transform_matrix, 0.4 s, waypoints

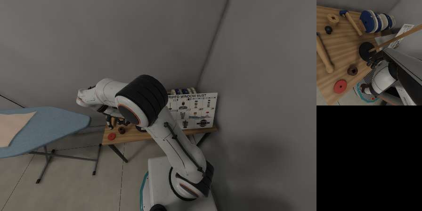R 427 374 150, -27 15 -95, 39 -89 -25, 75, tips 21 18 177, 34 114 178, 9 115 178, -14 57 94, -30 56 85. Base. Camera 18 148 809, 64 -8 -76, -13 -99 0
matrix: 0.881 0.386 -0.273 0.427 0.434 -0.889 0.146 0.374 -0.187 -0.247 -0.951 0.150; gripper: 0.075; thumb: 0.021 0.018 0.177; index: 0.034 0.114 0.178; middle: 0.009 0.115 0.178; ring: -0.014 0.057 0.094; little: -0.030 0.056 0.085
base: 0.000 0.000 0.000

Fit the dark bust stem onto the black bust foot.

matrix: 0.979 0.156 0.130 0.431 0.147 -0.986 0.078 0.387 0.140 -0.058 -0.988 0.130; thumb: 0.022 0.018 0.177; index: 0.033 0.114 0.178; middle: 0.009 0.114 0.178; ring: -0.015 0.057 0.094
